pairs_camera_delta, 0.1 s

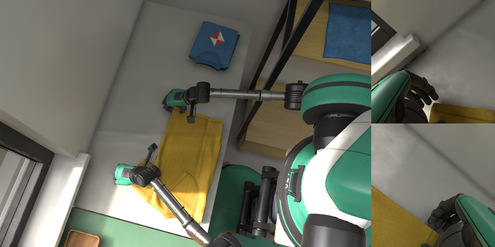R -42 -55 1266, 0 34 94, -97 -24 9, 34, tips 15 22 124, 21 71 125, 4 71 125, -13 72 122, -28 74 109. L -215 197 1178, 1 33 94, 97 23 -9, 34, tips 15 -22 124, 21 -71 125, 4 -71 125, -12 -72 122, -27 -74 109. Base. Camera 1199, 0 -33 -94

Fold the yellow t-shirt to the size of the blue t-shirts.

R: position x=+0 y=+1 z=+2 grip=+1 thumb thumb_x=+0 thumb_y=-1 thumb_z=+0 index index_x=+0 index_y=+0 index_z=+0 middle middle_x=+0 middle_y=-1 middle_z=+0 little little_x=+0 little_y=+0 little_z=+0 | L: position x=+0 y=+1 z=+3 thumb thumb_x=+0 thumb_y=+0 thumb_z=+0 index index_x=+0 index_y=+0 index_z=+0 middle middle_x=+0 middle_y=+0 middle_z=+0 little little_x=+0 little_y=+0 little_z=+0 | base forward=+0 left=+0 turn_left=+0.0
